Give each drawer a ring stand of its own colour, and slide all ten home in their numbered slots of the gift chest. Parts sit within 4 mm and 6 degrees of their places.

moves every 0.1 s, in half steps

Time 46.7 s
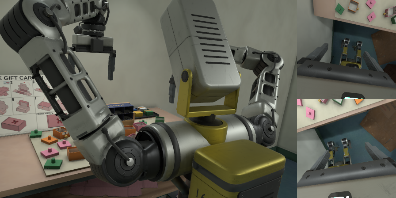C514 R536555478500600500585500552110e607512469 L456533433500600500585500552110e443498365

hold
R500494500 L500494500
R500480500e500482500 L500480500e500482500
R500464500e500464500 L500464500e500464500
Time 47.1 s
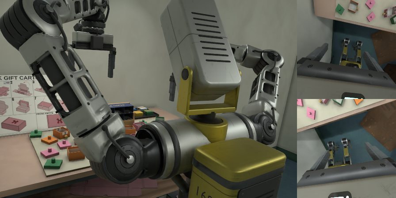C514 R536552478500600500585500552110e607511469 L456530433500600500585500552110e443497365

R500452500e500454500 L500454500e500454500
R500450500e498454499 L500450500e502456501
R500454500e498456499 L500452500e502458501
R500464500e500460500 L500464500e498460499
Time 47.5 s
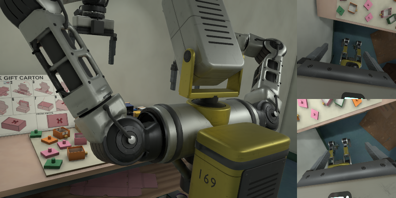C514 R536541478500600500585500552110e607501469 L456519433500600500585500552110e443487366

R500480500e501470503 L500480500e497468497
hold
hold
hold
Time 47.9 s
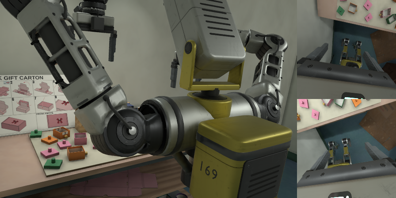C514 R536540478500600500585500552110e607497470 L456518433500600500585500552110e443483365

hold
hold
B500500497
B500500491
B500500482
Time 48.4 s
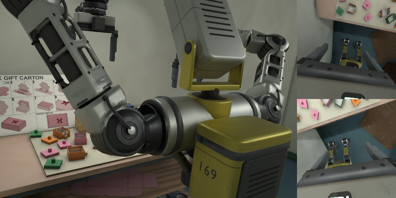C514 R538540478500600500586500551110e608497469 L457518435500600500586500551110e443483366

B500500472
R502500501 L502500501 B500500463
B500500455
B500500447
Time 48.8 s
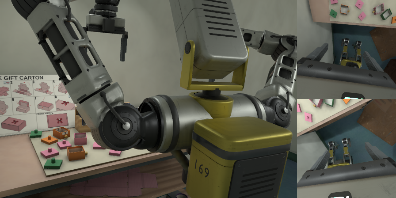C514 R550540478500600500592500540110e617497461 L465518444500600500592500540110e442483377

B500500440
L501500503 B500500434
R503500499 B500500429
B500500424
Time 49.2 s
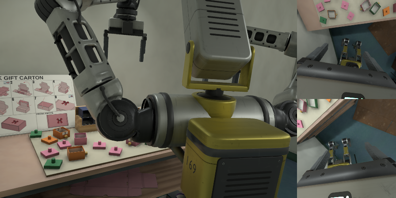C514 R571540474500600500598500520110e632498444 L480518458500600500598500521110e444483396

B500500421
B500500419
B500500419
B500500419
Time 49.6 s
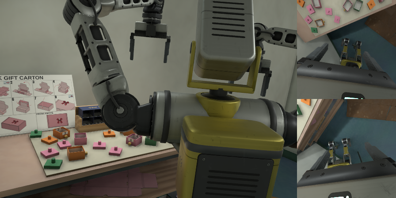C514 R593540464500600500600500496110e646498420 L501518471500600500600500496110e452483419

B500500420
B500500422
B500500425
B500500430
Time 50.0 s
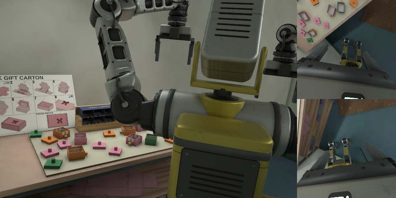C514 R612540449500600500596500473110e653498394 L524518477500600500596500473110e464483438

B500500435
B500500442
B500500449
R499498502 L498500499 B500500456
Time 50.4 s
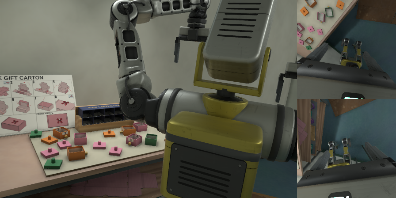C514 R623540436500600500590500457110e654498374 L541518478500600500590500457110e476483451

B500500464
R497500501 B500500474
B500500483
L497500501
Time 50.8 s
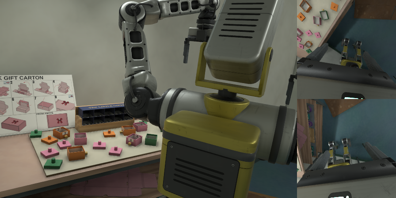C514 R626540430500600500587500451110e653497364 L548518478500600500587500451110e482483456

R499500502 B504500498
B513500500
B525500500
B536500500
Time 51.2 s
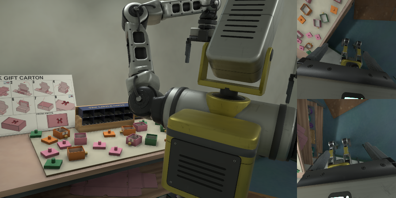C514 R630540436500600500587500451110e656497369 L551518484500600500587500451110e485483461

B545500500
B553500500
B559500500
B564500500
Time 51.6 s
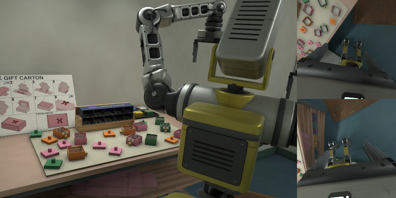C514 R641540457500600500587500451110e667497388 L563518505500600500587500451110e495483480

B566500500
B567500499
B566500499
B563500500
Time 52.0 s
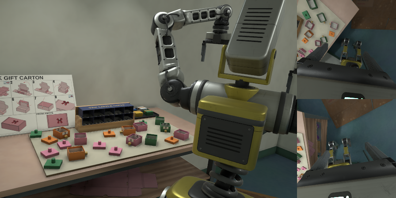C514 R656540482500600500587500451110e681497413 L577518530500600500587500451110e510483506

B557500500
B550500500
B542500500
L499498497 B533500500
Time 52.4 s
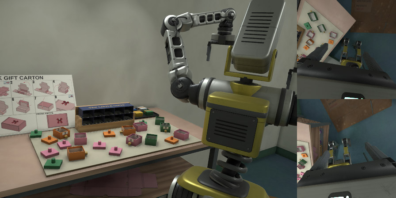C514 R666540501500600500587500451110e692497433 L588518549500600500587500451110e521483525

B523500500
B511500500
B503500504
B499500516
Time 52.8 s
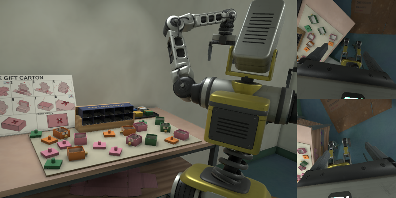C514 R668540505500600500587500452110e695497439 L589518552500600500588500452110e524483531

B499500532
B500500547
R499500502 L497500501 B501500558
R499500502 B501500566
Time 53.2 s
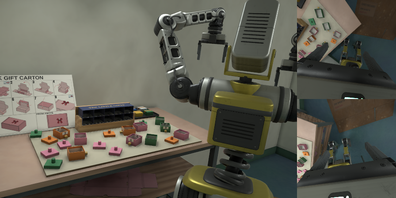C514 R659540517500600500594500465110e696497453 L574518552500600500594500465110e514483522

L498500499 B500500570
L498500499 B500500570
B500500566
R500500500 B500500557
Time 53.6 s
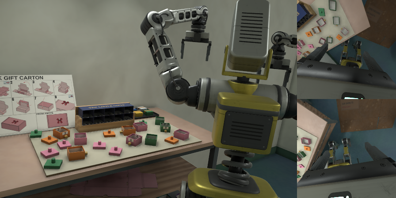C514 R644540531500600500599500485110e693497477 L553518548500600500599500485110e500484506

B500500545
R501500498 L502500501 B500500531
B500500516
R503500499 L504500501
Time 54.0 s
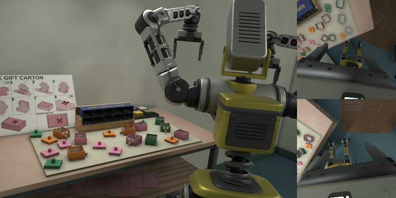C514 R637540536500600500600500493110e689497488 L545518546500600500600500493110e495484498

hold
hold
R500500500
hold
hold
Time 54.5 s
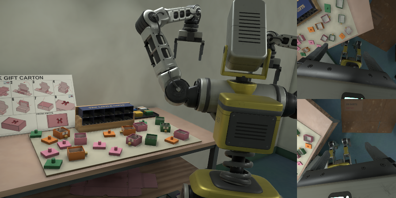C514 R637540536500600500600500493110e690497487 L546518546500600500600500493110e496483498

L497518497500500500460e486512508
L495542491500500500460e470524512
L491576486500498500460e455536517
L489598483500498500460e448544516
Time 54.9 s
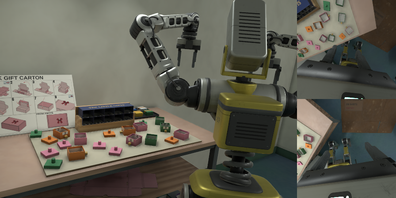C514 R637540536500600500600500493110e690497488 L545530543500600500600500494045e490488500

L486612480500496500466
L487616478500496500500e453554516
L487616478500496500500
L487614478500496500500
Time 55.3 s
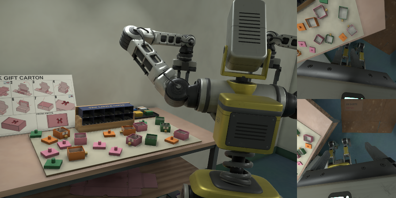C514 R637540536500600500600500493110e690498487 L542555539500600500600500497025e480499504

L487614478500496500500
L487616478500496500500e477536510
L486616480498496499500e478546517
L486614480498496499500e478558524
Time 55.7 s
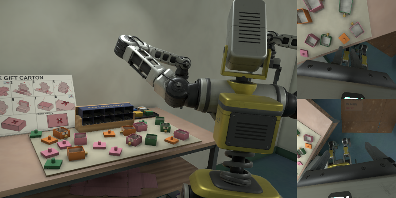C514 R637540536500600500600500493110e690497488 L539580534500600500600500500025e475508507

L488610480500494500500e479568526
L490600481e482568523
L492574486e487556516
L496546494500498500500
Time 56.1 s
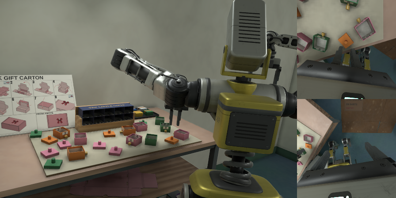C514 R637540536500600500600500493110e690497488 L537599531500600500600500502025e471522512

L498522499
hold
hold
hold
hold
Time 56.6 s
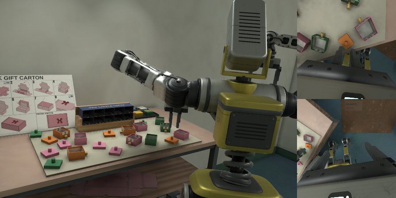C514 R637540536500600500600500493110e690497488 L537601531500600500600500503025e471524512

L500512500
L500526500
L497538501e499524508
L497542501e496538509
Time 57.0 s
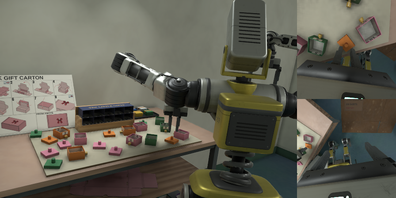C514 R637540536500600500600500493110e690498488 L537607531500600500600500503025e471526514

L500544500
L500544500
L500534500
L500520500
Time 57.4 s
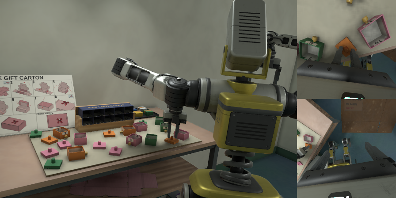C514 R637540536500600500600500493110e690497488 L537615531500600500600500503025e472532516

L500510500
L500506500501500498475
Le497510497
hold
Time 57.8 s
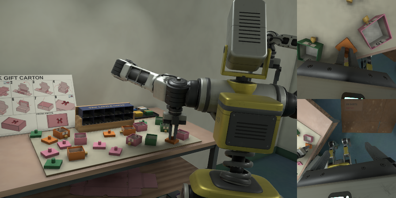C514 R637540536500600500600500493110e690497488 L537616531501600500600500503012e471534516

hold
L500498500
L497484501
L490466503500496500500
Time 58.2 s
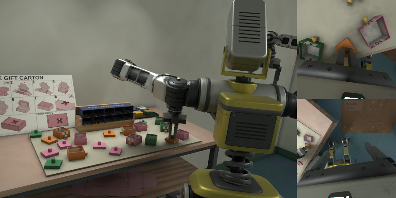C514 R637540536500600500600500493110e690497488 L536613531501600500600499503012e471533515

L463454511500480500500
L433452519499464502500
L413462526499454502500
L403474529500450500500
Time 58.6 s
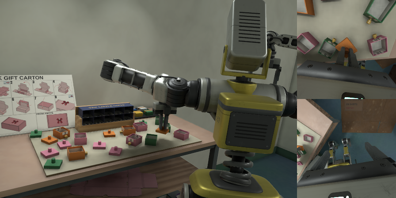C514 R637540536500600500600500493110e690497488 L521604535500600500595500530012e462534502

L398482531500448500500
L398488531501448503500
L398492531501446503500
L398494531499446502500
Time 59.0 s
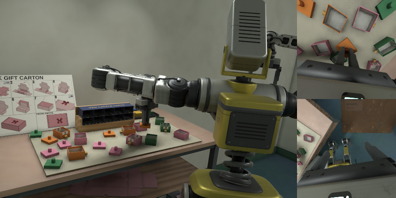C514 R637540536500600500600500493110e690497488 L499602542500600500576500565012e455540486

L403498529499450502500
L412502528499454502500
L434506519502466501500
L459506512502480501500
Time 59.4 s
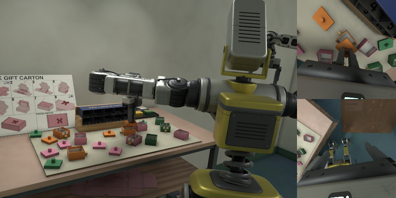C514 R637540536500600500600500493110e690497488 L483603546500600500554500584012e454543480

L481504505501490503500
hold
L502500501500500500500
L502500501
L500502500
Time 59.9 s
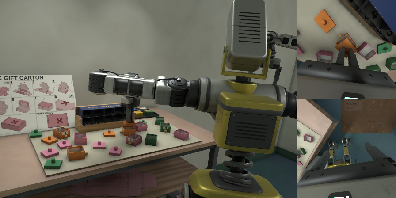C514 R637540536500600500600500493110e690497488 L481603547500600500551500586012e454543480

L500512500
L500522500498500499500
L502524501
L502524501
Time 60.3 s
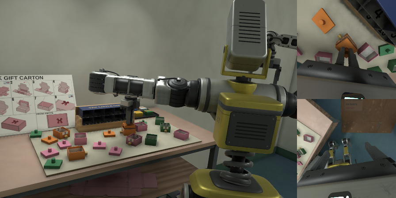C514 R637540536500600500600500493110e690497488 L481606547500600499551500586012e454543481

L500530500
L500536500
L500532500
L500522500
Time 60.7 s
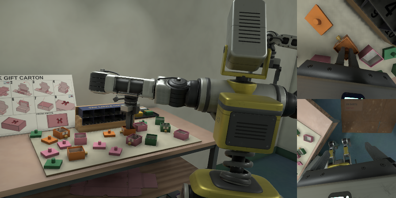C514 R637540536500600500600500493110e690497488 L481613547500600499551500586012e454543482

L500514500
L500508500500500500510
L500502500500500500508
hold
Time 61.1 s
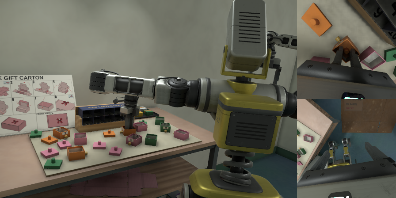C514 R637540536500600500600500493110e690497488 L481615547500600499551500586020e454543482

hold
hold
hold
L500480500
L494460498
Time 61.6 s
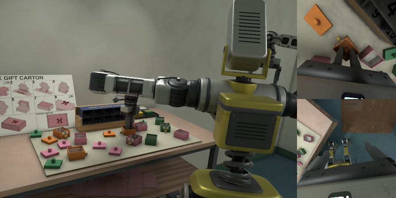C514 R637540536500600500600500493110e690497488 L481612547500600500551500586020e454543482

L468450483500506500500
L435452468500510500500
L410464456500514500500e496532428
L404480454500516500505e499538431
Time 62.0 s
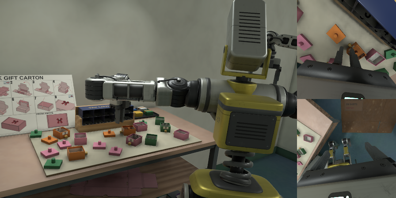C514 R637540536500600500600500493110e690497488 L466603540500600500558500581022e453547471

L427500463500514500500
L455512478499508502500
L478512489
hold
